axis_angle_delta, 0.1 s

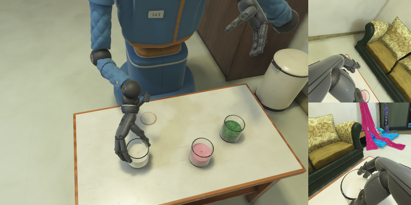R 701 -237 541, 64 35 -69, 49 -87 0, 72, tips 16 5 125, 28 93 126, 6 94 125, -17 92 121. L 572 135 862, 59 -67 -45, -52 -74 43, 96, tips 17 13 122, 29 -106 123, 6 -107 125, -18 -107 121. Camera 1087 -278 1281, -61 16 -77, 23 97 1

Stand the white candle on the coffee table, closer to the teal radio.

right position: 0.3 -0.4 -1.7; rotation: 0.07 -0.10 -0.99 1.7; gripper: 5.8; thumb: 0.3 3.1 -0.2; index: 0.0 -1.6 0.1; middle: -0.1 -1.2 0.0; ring: 0.0 0.0 0.0
left position: 0.0 0.0 0.0; rotation: 0.03 -0.86 -0.51 0.1
